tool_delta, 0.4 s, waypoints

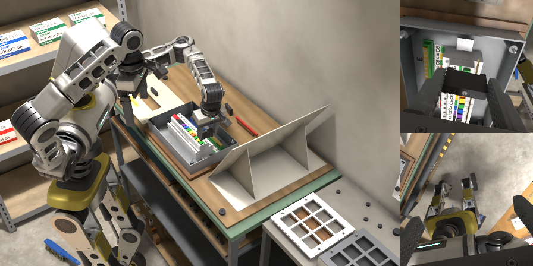R -185 748 969, 0 100 0, -19 0 -98, 110. L -2 1111 1281, -9 98 17, -89 0 -46, 51. Base. Camera 1281, -2 66 76, 100 3 0

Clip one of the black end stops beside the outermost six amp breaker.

R500500500 L504494580498499489490 B500500500
